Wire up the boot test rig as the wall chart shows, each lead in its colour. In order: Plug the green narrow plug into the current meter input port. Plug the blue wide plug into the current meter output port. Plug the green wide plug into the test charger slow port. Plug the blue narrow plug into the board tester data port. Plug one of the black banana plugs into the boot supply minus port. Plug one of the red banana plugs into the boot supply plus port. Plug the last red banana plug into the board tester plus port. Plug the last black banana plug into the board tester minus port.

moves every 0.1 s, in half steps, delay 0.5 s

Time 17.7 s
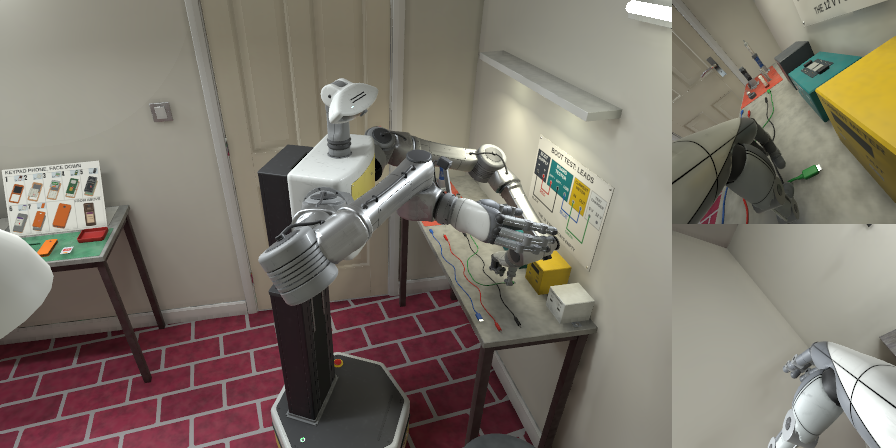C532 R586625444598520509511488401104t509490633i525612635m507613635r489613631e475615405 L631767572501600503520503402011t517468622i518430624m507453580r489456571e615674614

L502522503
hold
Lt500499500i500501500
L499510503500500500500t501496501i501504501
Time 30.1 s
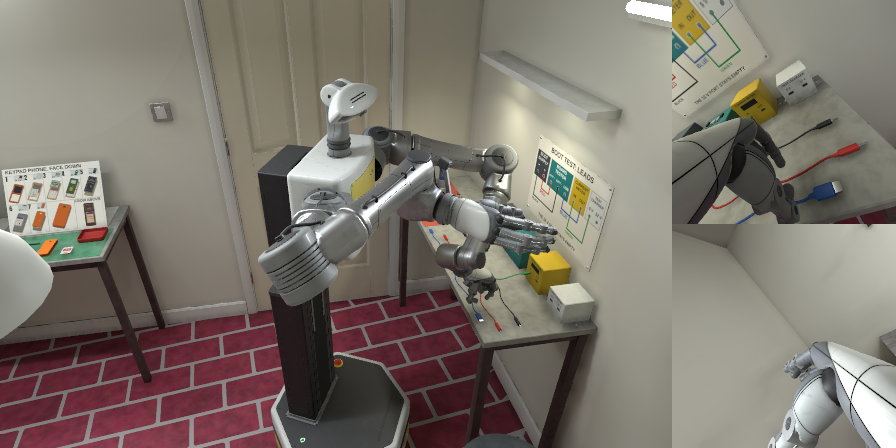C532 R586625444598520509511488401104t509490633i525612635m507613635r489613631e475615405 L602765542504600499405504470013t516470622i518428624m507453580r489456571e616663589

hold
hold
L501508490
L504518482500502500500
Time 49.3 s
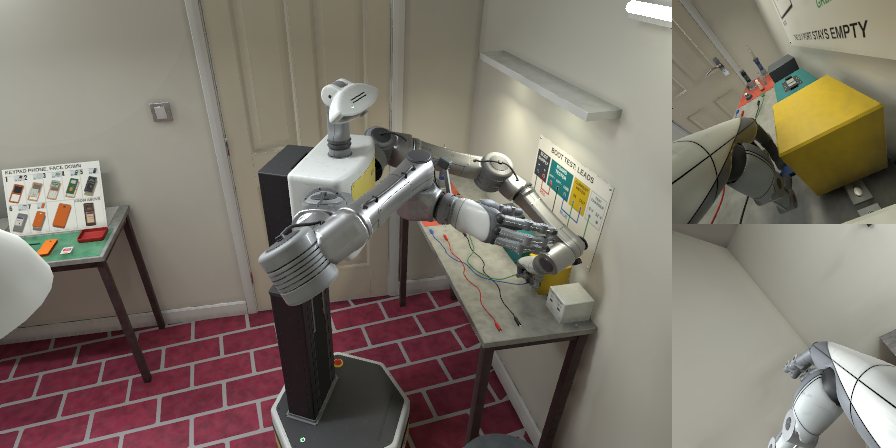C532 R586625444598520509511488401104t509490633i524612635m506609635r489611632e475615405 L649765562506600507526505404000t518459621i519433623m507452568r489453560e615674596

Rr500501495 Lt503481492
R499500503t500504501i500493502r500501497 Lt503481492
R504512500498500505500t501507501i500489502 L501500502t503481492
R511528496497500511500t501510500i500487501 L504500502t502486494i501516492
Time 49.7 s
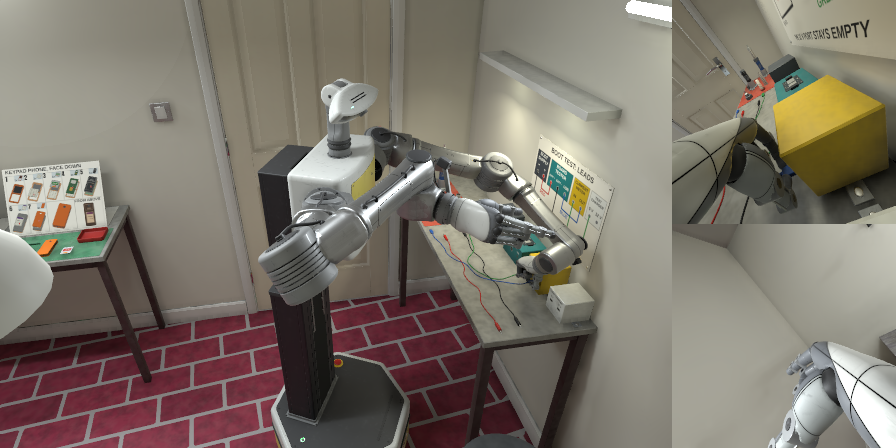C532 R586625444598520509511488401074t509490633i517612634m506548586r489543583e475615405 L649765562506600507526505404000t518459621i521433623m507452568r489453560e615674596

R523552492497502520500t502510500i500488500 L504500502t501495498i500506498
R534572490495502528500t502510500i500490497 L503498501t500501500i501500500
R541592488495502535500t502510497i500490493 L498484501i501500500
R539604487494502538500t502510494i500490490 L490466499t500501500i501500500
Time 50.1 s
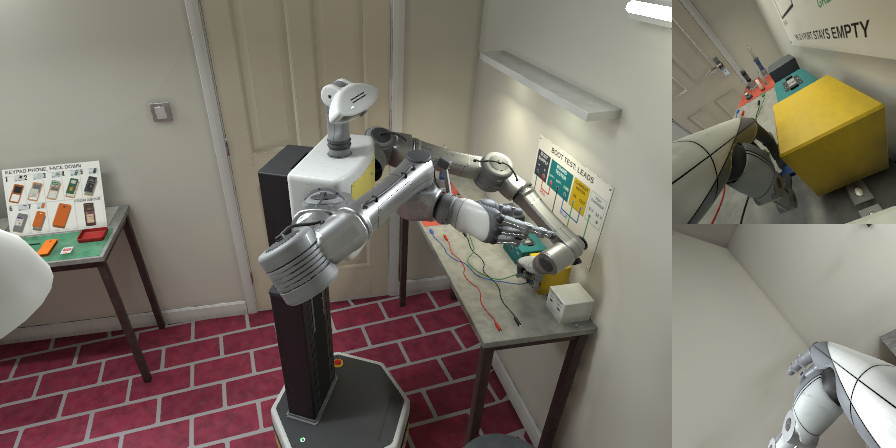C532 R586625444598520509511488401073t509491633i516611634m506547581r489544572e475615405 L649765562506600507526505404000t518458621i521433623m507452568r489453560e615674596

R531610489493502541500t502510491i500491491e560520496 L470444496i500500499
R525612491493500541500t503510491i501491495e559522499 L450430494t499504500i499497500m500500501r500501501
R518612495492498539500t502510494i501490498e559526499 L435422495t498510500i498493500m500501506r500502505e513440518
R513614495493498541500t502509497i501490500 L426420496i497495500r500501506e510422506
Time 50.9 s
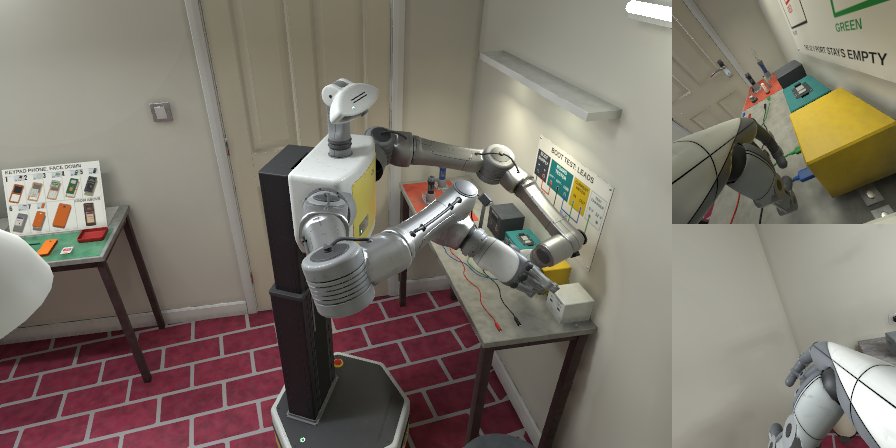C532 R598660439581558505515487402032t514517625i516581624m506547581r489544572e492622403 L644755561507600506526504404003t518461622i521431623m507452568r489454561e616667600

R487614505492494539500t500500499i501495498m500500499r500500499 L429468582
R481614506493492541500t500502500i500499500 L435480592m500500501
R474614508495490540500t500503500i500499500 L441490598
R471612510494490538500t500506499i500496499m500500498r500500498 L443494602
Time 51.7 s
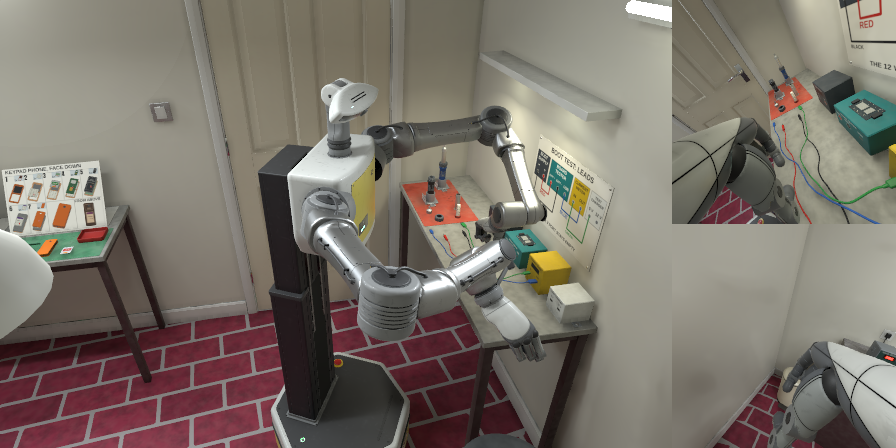C532 R596712437536593501530489405016t516526622i518570623m507547580r489544571e513637404 L613732576508600506526504403015t516471622i518427624m507453580r489457571e616642619

R490520503 L445496602
L445494602e447478581
L444494601e440478580
L444494601
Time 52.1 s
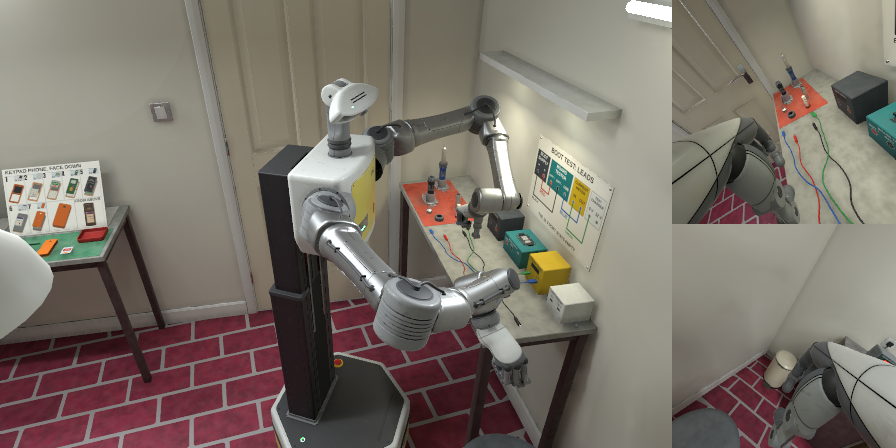C532 R589734439511599498538494408013t516530622i518571623m507547580r489544571e521646407 L602731597507600506526504403015t516471622i518427624m507453580r489457571e611639638

L446496600
L446496600
R497498499 L447496597
L447494592
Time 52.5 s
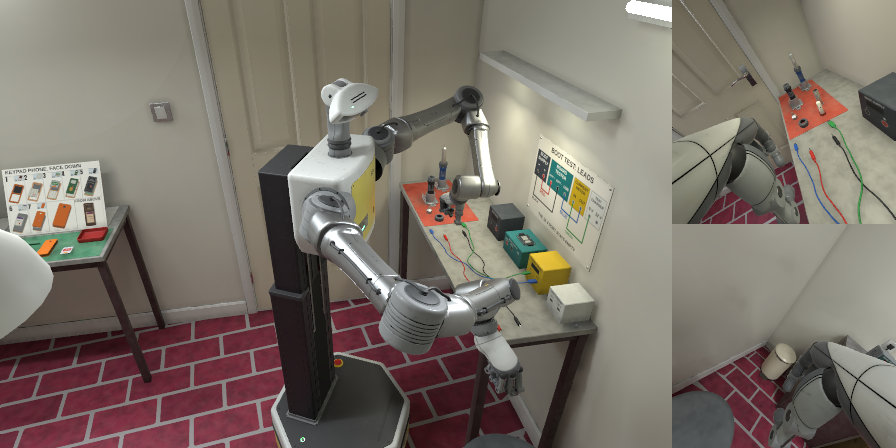C532 R586740440503600498540497409014t516530622i518572624m507547580r489544572e523649408 L591730618507600506526504404015t516471622i518427624m507453580r489457571e601635657

L455494578
L466496558
L481496531
hold
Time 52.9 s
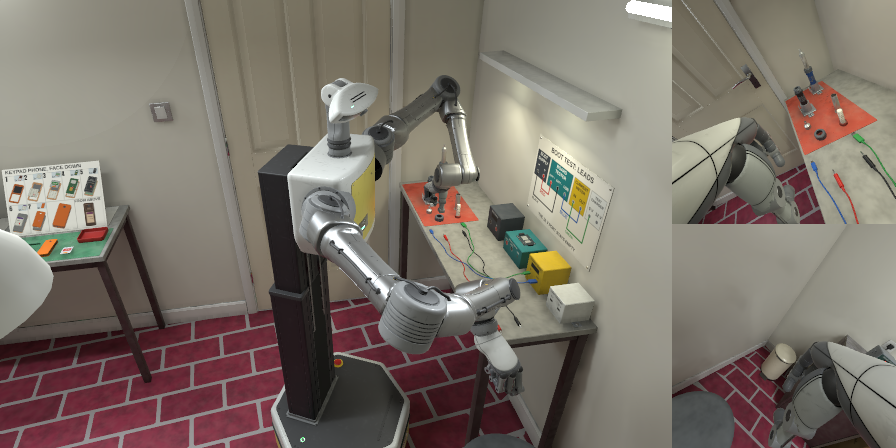C532 R586740440503600498540497409014t516530622i518572624m507547580r489544572e523649408 L581729639507600506526504404015t516471622i518427624m507453580r489457571e583631676

hold
hold
L498500501502500499500
hold
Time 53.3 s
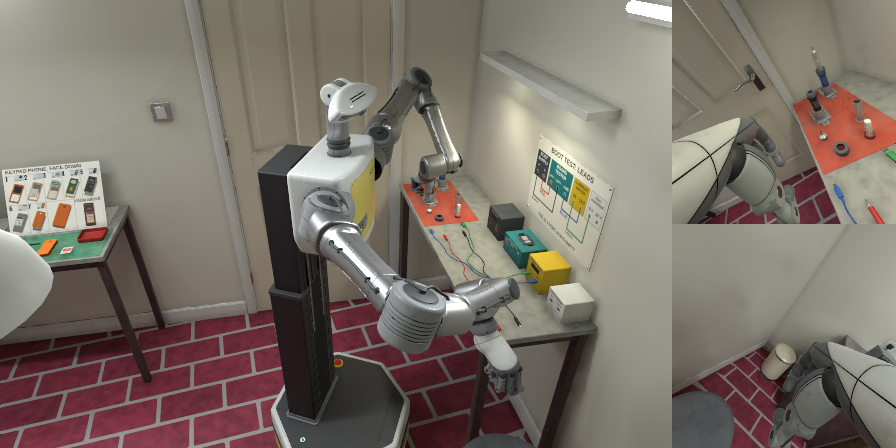C532 R586740440503600498540496409014t516530622i518572624m507547580r489544572e523649408 L572729655506600506526504404015t516471622i518427624m507453580r489457571e561627689

R496496500 L496498500
R495496498
hold
hold
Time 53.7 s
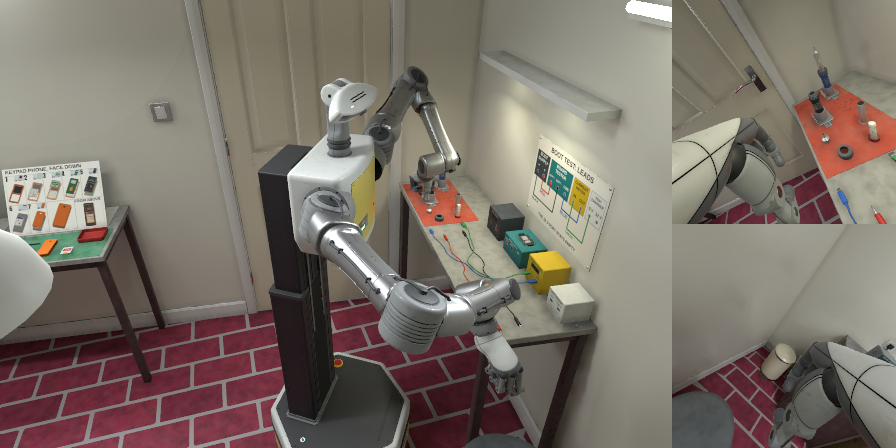C532 R586740440503600498540497409014t516530622i518572624m507547580r489544572e523649408 L571729656506600507526505404015t516471622i518427624m507453580r489457571e559626689

hold
hold
B500501505
B501502512
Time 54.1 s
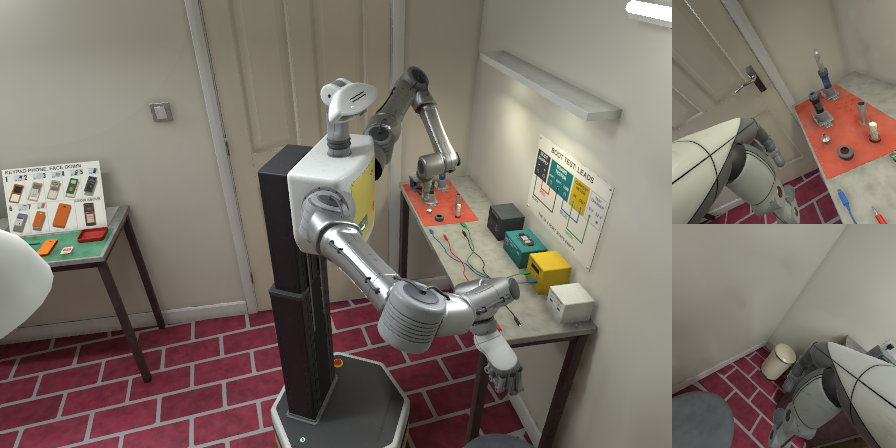C532 R586740440503600497540496409014t516530622i518572624m507547580r489544572e523649408 L571729656507600507526505404015t516471622i518427624m507453580r489457571e560627689

B501504521
B501505529
L499500503 B501507536
B502508544
B502509551
B502510558
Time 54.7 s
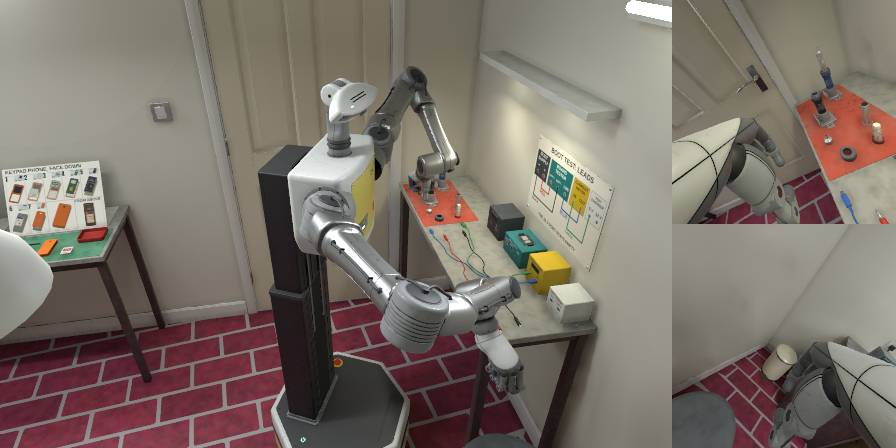C532 R588740441503600498542497409014t516530622i518572624m507547580r489544572e525649408 L569728658507600507528505404015t516471622i518427624m507453580r489457571e558627691

B503512563
B503513569
B503513573
B502514578
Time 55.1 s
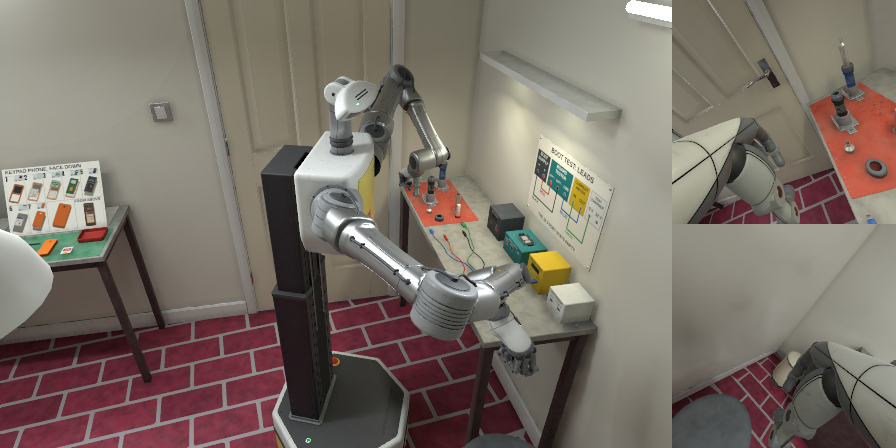C532 R600740455503600498551497414014t516530622i518572624m507547580r489544572e542649416 L560729669506600508537505407015t516471622i518427624m507453580r489457571e545627700

B503515582
B503516584
B503516585
B502516586
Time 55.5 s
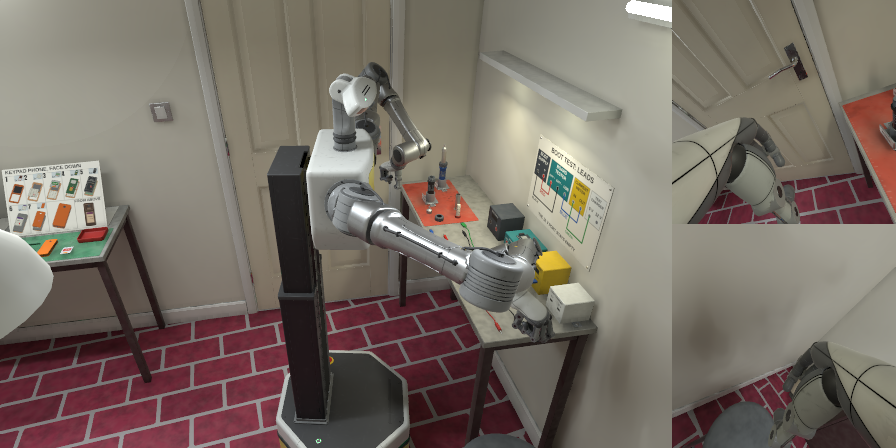C532 R619740483504600499565497424014t516530622i518572624m507547580r489544572e569649434 L541729686504600509553505416015t516471622i518427624m507453580r489457571e521627714

B503515587
B503515586
B503516585
B503516582
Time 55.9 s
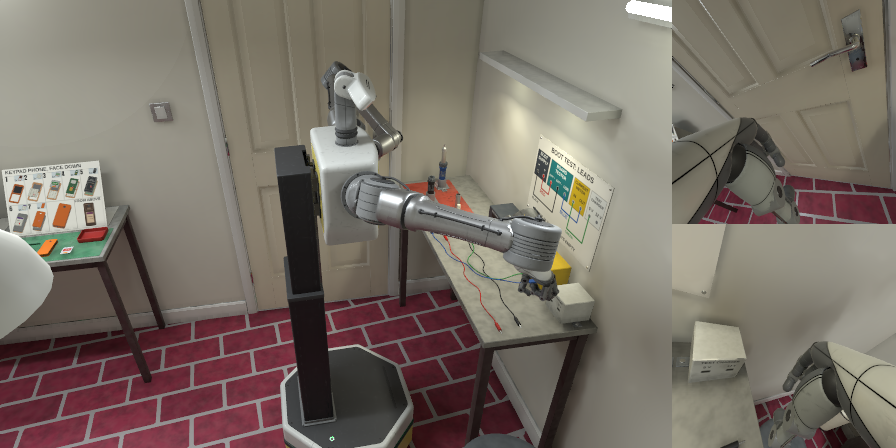C532 R636740523504600500581497442014t516530622i518572624m507547580r489544572e598649463 L513729702502600510572505430015t516471622i518427624m507453580r489457571e486627724

B503515580
B502513576
B502513572
B502512567
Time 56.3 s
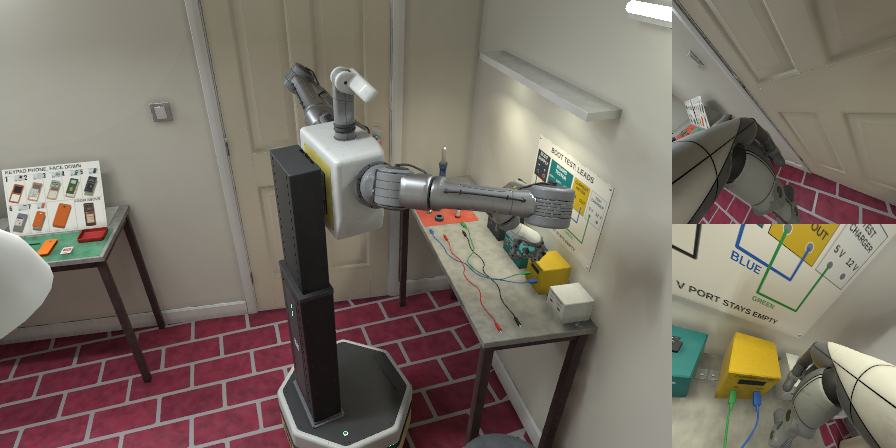C532 R642740569504600500593497464014t516530622i518572624m507547580r489544572e621649501 L478729711500600510587505450015t516471622i518427624m507453580r489457571e447627726

B502511561
B502510554
B502509548
B502507541
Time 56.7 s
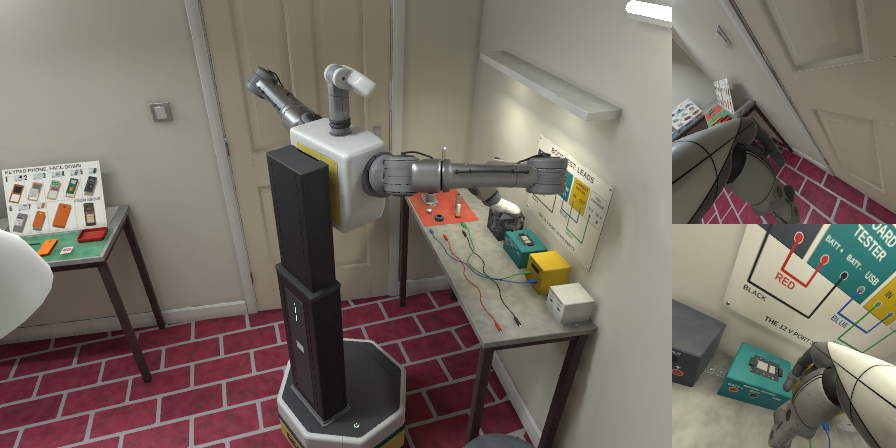C532 R638740612504600501599496486014t516530622i518572624m507547580r489544572e633649541 L446729713497600509596505472015t516471622i518427624m507453580r489457571e412627720

B502506533
B501505525
B501503517
B500501509
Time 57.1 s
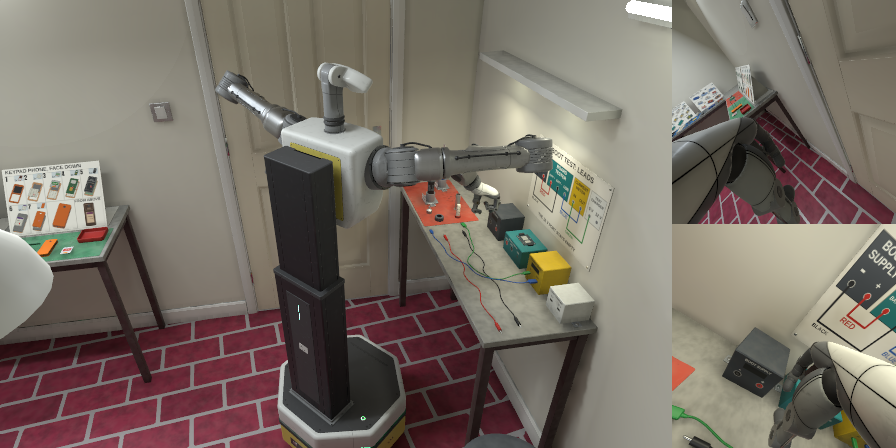C532 R628740643504600502600496505014t516530622i518572624m507547580r489544572e635649573 L420729708496600509599505489015t516471622i518427624m507453580r489457571e386627709

hold
hold
hold
hold
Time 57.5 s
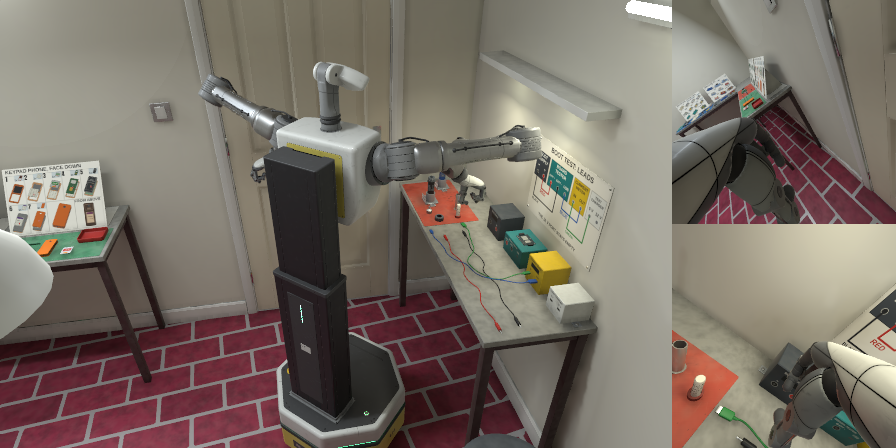C532 R620740660503600502599496515014t516530622i518572624m507547580r489544572e634649591 L407729703495600508600505500015t516471622i518427624m507453580r489457571e372627701

R499500498
R500512500
R502526499
R505546502
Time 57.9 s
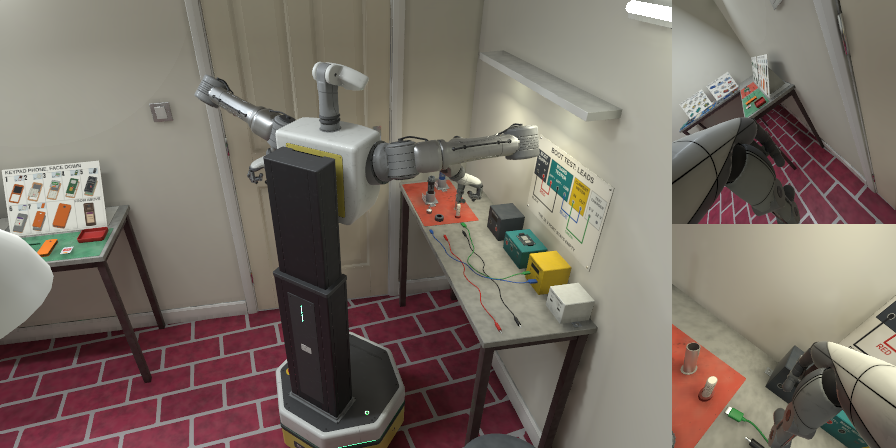C532 R619740662503600502599496516014t516530622i518572624m507547580r489544572e634649593 L405729702495600508600505501015t516471622i518427624m507453580r489457571e370627699

R506560503500502500500
R505568504
R504566502
R503552501
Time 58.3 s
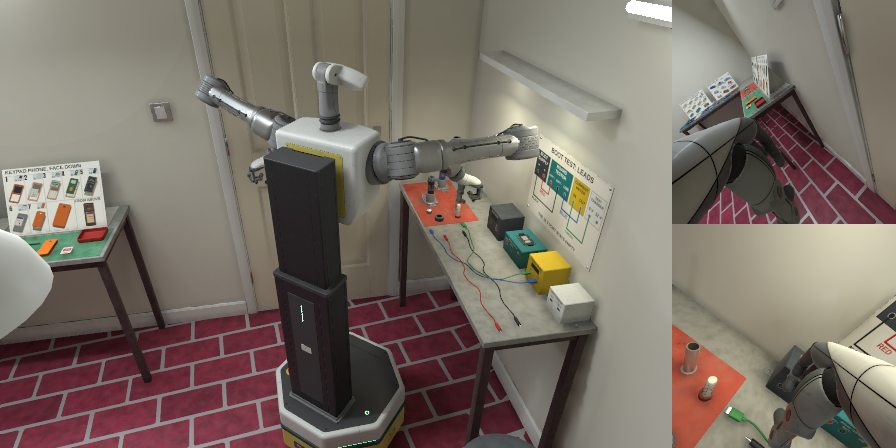C532 R619741662503600502599496516014t516530622i518572624m507547580r489544572e634649594 L405729702495600508600505501015t516471622i518427624m507453580r489457571e371627699

R502536499
R502516499
hold
R499498498
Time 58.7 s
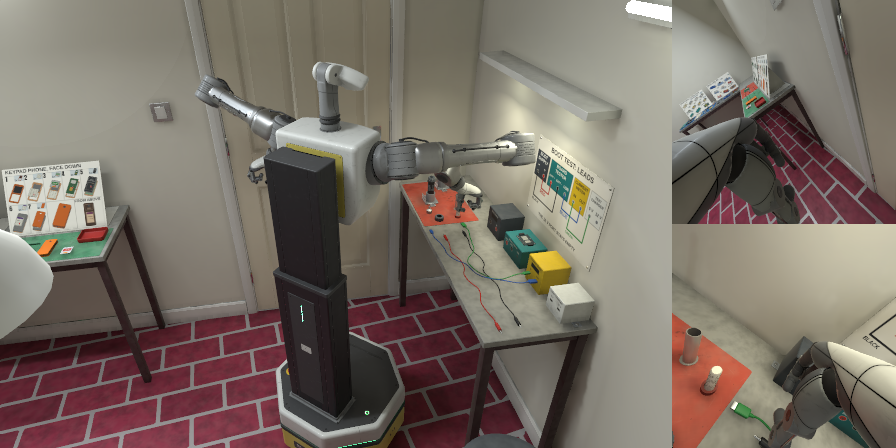C532 R620753663503600502599497515014t516530622i518572624m507547580r489544572e633657597 L405729702495600508600505501015t516471622i518427624m507453580r489457571e371627699

hold
hold
hold
R500500500
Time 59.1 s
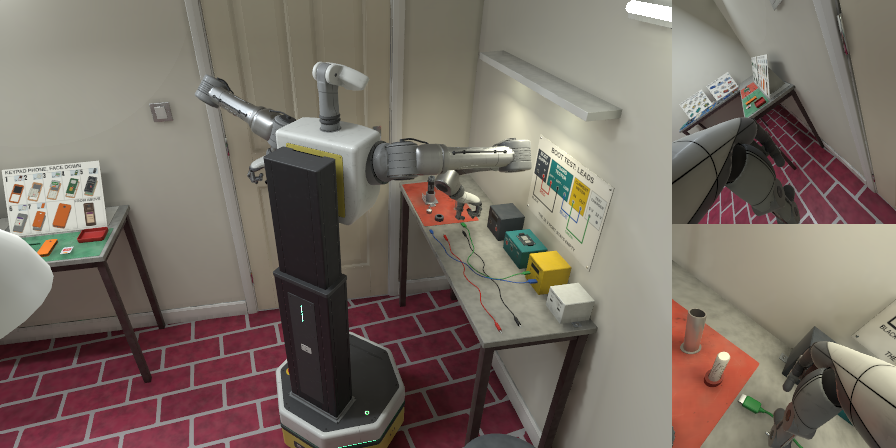C532 R620761664503600502599497515014t516530622i518572624m507547580r489544572e632663598 L405729702495600508600505501015t516471622i518427624m507453580r489457571e371627699

hold
R500500500
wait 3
R499510503502502499500
R498522508
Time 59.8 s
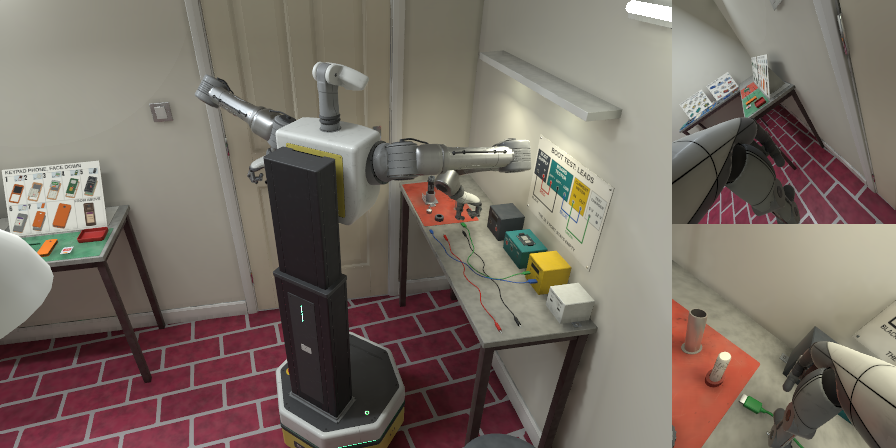C532 R620761664503600502599497515014t516530622i518572624m507547580r489544572e632663599 L405729702495600508600505501015t516471622i518427624m507453580r489457571e371627699

R496536514
R495542516500502500500
R495542512
R497532506
R500524500
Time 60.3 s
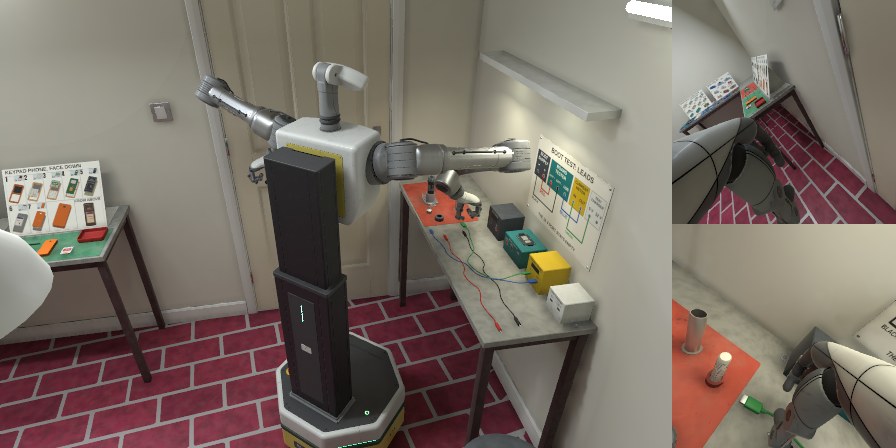C532 R620762665503600503599496515014t516530622i518572624m507547580r489544572e632663599 L405729702495600508600505501015t516471622i518427624m507453580r489457571e371627699

R499518498
R501510497
Rt500501500i500499500
Rt500504501i500496501
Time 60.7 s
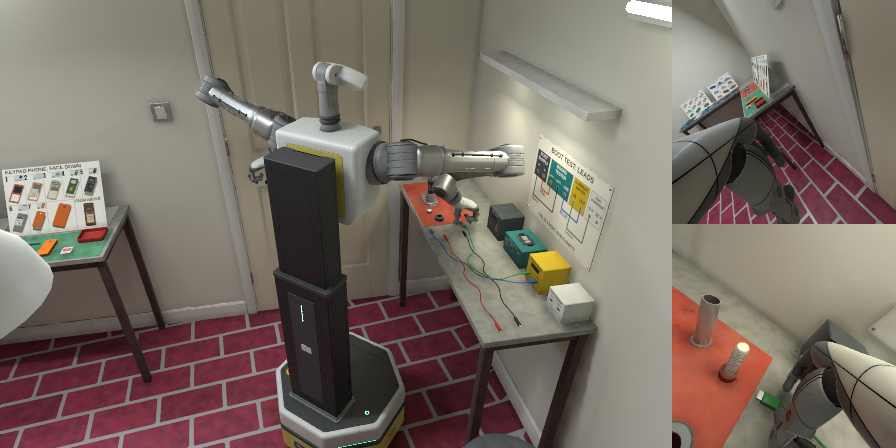C532 R619771668503600502599496513014t516530622i518572624m507547580r489544572e630670604 L405729702495600508600505501015t516471622i518427624m507453580r489457571e371627699

hold
hold
Rt501504500i501495500
Rt501504500i501495500
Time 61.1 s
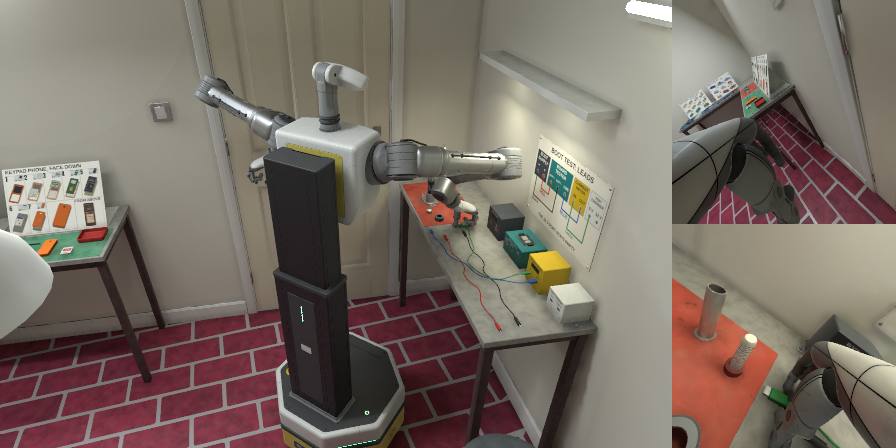C532 R619774668504600503599496513014t516530621i518572623m507547580r489544572e629672605 L405729702495600508600505501015t516471622i518427624m507453580r489457571e371627699

Rt501504500i501495500
Rt501504500i501495500
Rt500504500
Rt500504500i500495500
